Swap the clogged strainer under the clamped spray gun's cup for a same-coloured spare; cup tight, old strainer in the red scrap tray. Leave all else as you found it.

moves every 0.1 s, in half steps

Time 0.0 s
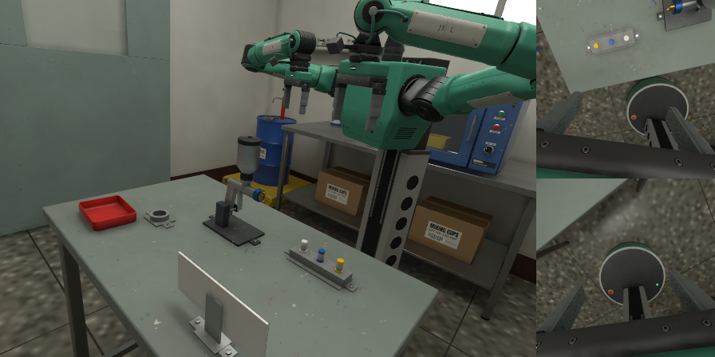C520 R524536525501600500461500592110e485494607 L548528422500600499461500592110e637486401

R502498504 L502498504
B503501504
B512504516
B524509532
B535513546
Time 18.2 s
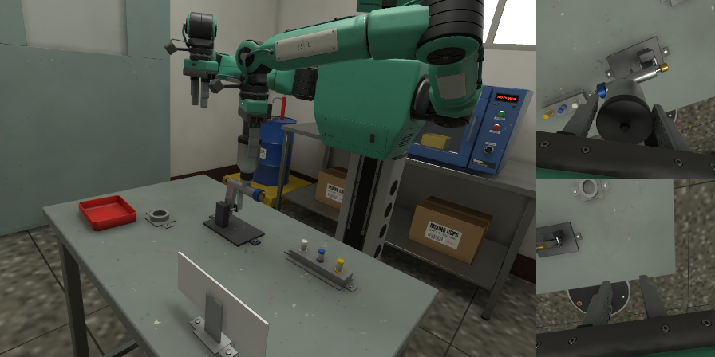C520 R449536492501600500427500569036e442506581 L491553435500600500486500599069e572478393

L504498498500612500500
L504498500500612500500e494524494
L504498500500612500500
L503498501500612500500e498526492
L503500501500612500500e495522496
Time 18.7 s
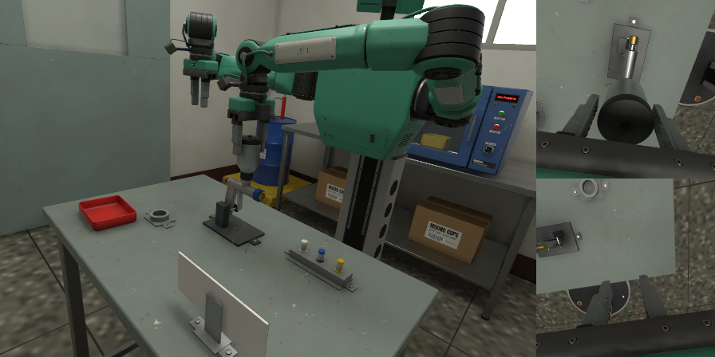C520 R449536492501600500427500569036e442506581 L491553434500600500576500565069e572484391

L503500501502614499500
L503498501500614500500e497524495
L502498499501612502500
L504498500501612502500e498516496
L504498500501610502500
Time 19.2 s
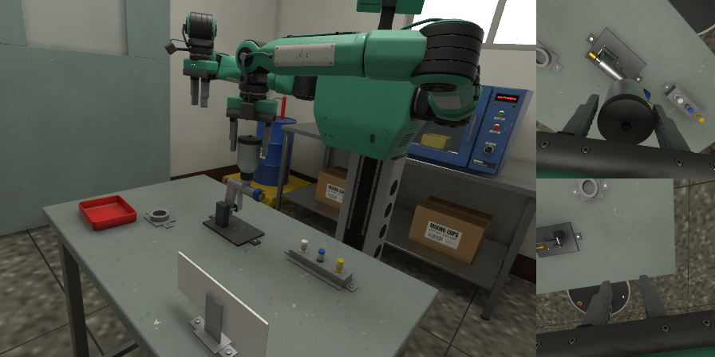C520 R449536492501600500427500569036e442506581 L491553434500600500595500468069e572490389

L503498501500610500500
L503500501500612500500e495520498
L503498501500608500500
L504498500500588500500e499510498
L504500500501560502500
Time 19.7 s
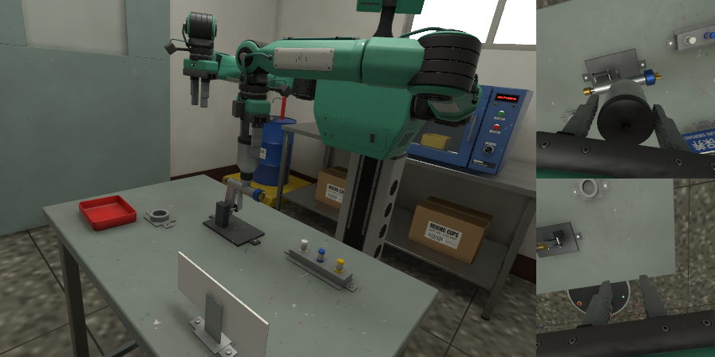C520 R449536492501600500427500569036e442505581 L491554434500600500534500406069e572494388

L502498499501532502500
hold
hold
hold
L504498500500476500480
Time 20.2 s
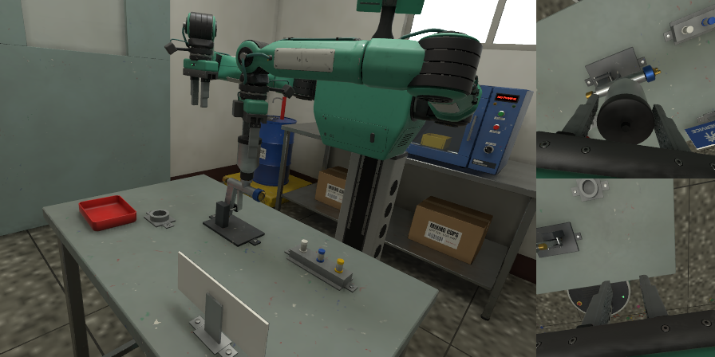C520 R449536492501600500427500569036e442505581 L491554434500600500527500404069e572494388

L504498500500448500500
L503498501500420500500e497486506
L503498501499400498500
L503498501499392498500
L503498501499390498500e495484507
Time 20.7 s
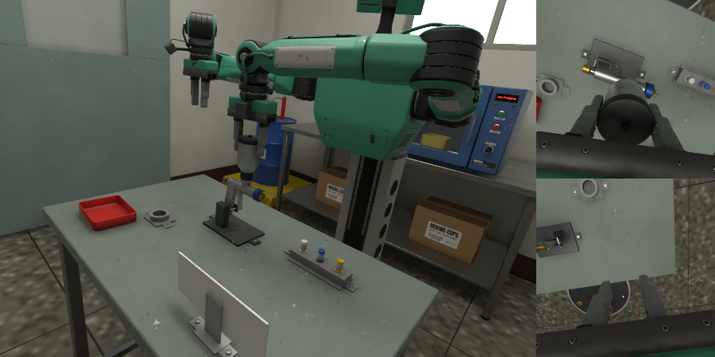C520 R449536492500600500427500569036e442506581 L491554434500600500588500453057e572492389

L503498501497388499500
L503498501497388499500
L503498501499390498500e497486506
L503498501499390498500
L503498501499390498500e496480509
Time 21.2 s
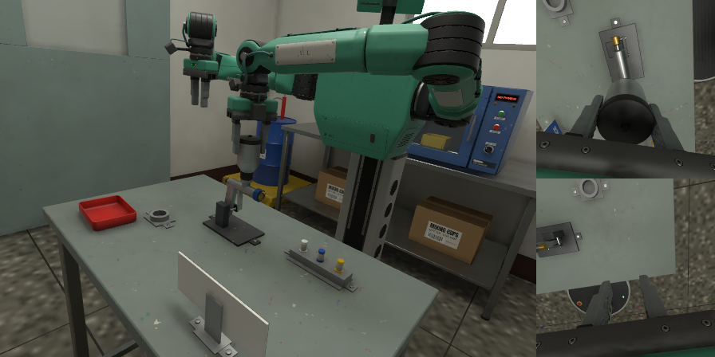C520 R449536492500600500427500569036e442506581 L491554434500600499587501549057e572487390

L503498501502388499500
L503498501502388499500e498482508
L503498501500390500500
L503498501500390500500e497478511
L503498501500390500500
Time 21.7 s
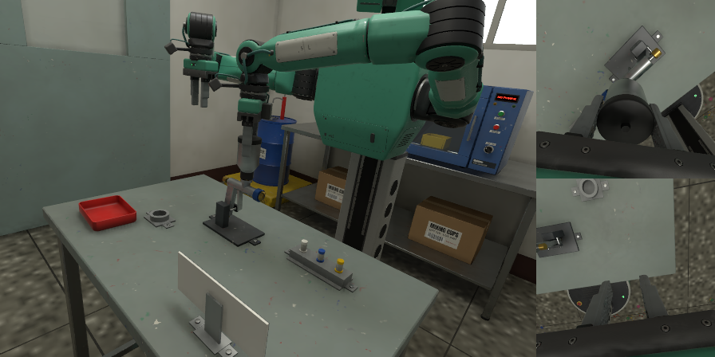C520 R449536492501600500427500569036e442506581 L491553434500600500505500600057e572481392

L503496501500390500500e496476514
L502496499500390500500
L502496499500390500500e497474515
L502496499500390500500
L502496499500390500500e494470519
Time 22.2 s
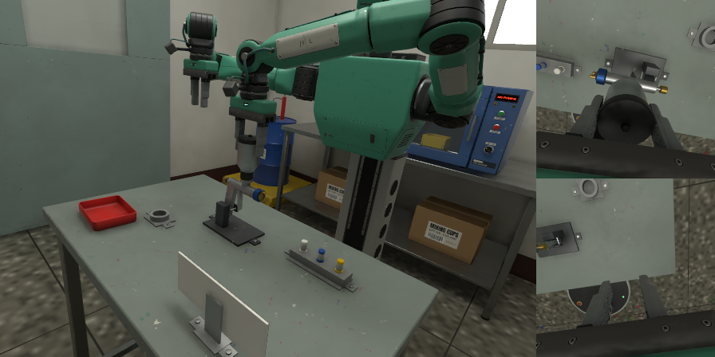C520 R449536492501600500427500569036e442506581 L491553435500600501418500558057e572474395

L502496499500390500500
L502496499499390498500
L502494499499392498500e493470524
L502494499499410498500
L502494499499432498500
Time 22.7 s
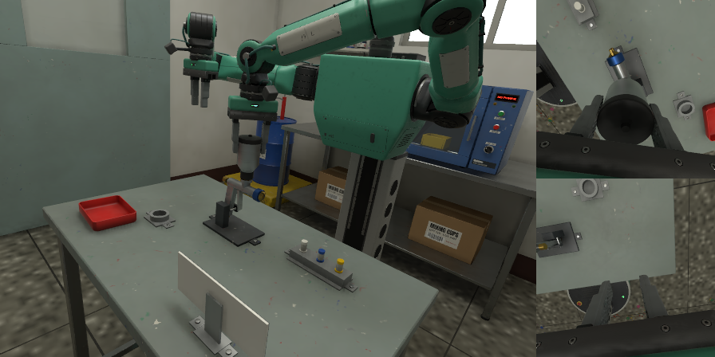C520 R449536492501600500427500569036e442506581 L491553435499600501404500472057e572465400

L502494499499462498500
hold
hold
hold
L503498501500500500500
hold
hold
hold
L503498501500500500500
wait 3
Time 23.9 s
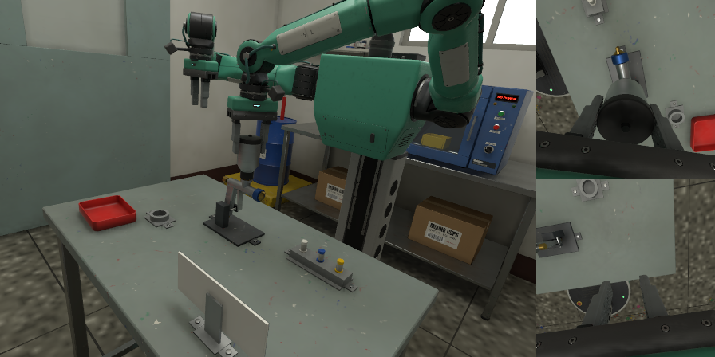C520 R449536492501600500427500569036e442506581 L491553435500600500408500461057e572464401

L503496501500522500511
L502496499500546500500
L502496499502574499500e499526485
L504498500500598500500
L504498500500608500500e498534480
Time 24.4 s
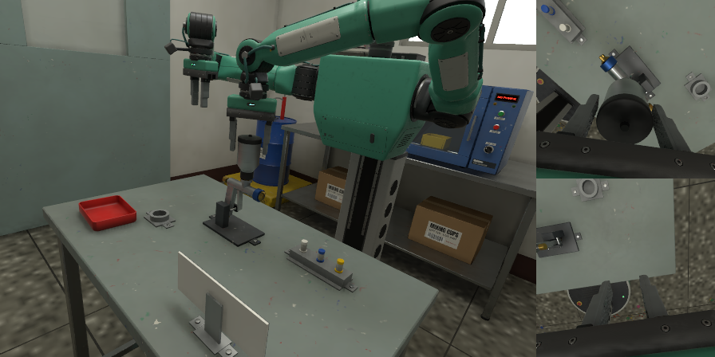C520 R449536492501600500427500569036e442506581 L491553435500600500402500520068e572469398

L504498500500610500500
L503498501500610500500e496534484
L503500501500610500500
L503500501500610500500e496530489
L504498500502612499500
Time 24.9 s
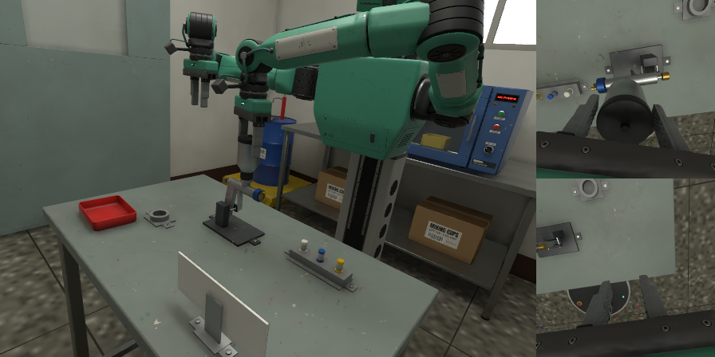C520 R449536492501600500427500569036e442505581 L491553435500600500464500593068e572477394

L504498500502612499500e497528490
L504500500501610502500
L503498501501612502500e498524492
L503498501500612500500
L503498501500610500500e495522496
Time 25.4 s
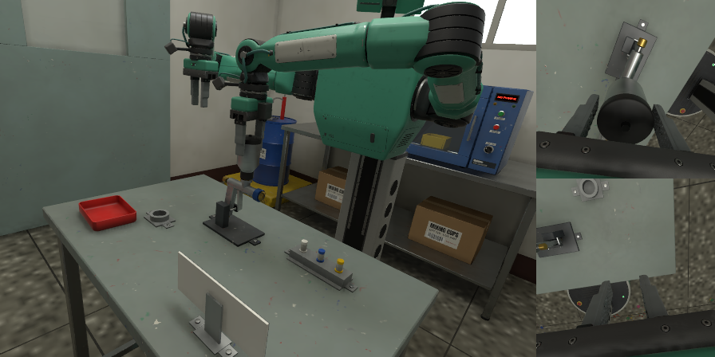C520 R449536492500600500427500569036e442505581 L491553435501600500560500580068e572483391

L503500501501610502500
L504498500501610502500e497522495
L504498500500612500500
L503498501500610500500e496518497
L503500501500612500500
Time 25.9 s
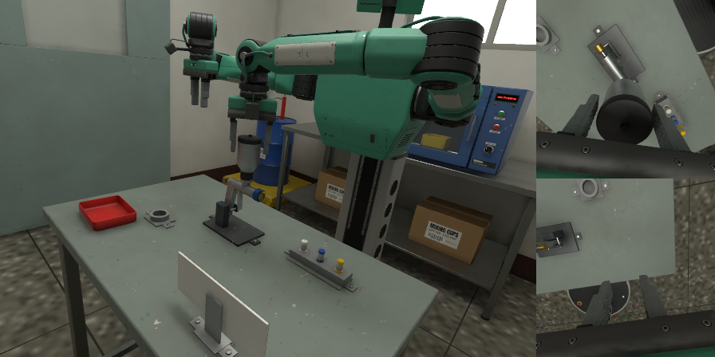C520 R449536492501600500427500569036e442506581 L491553435500600500600500492068e572489389

L503498501501612502500e498518496
L504500500501610502500
L504498500501610502500e500518496
L504498500500608500500
L503498501500586500500e497512499
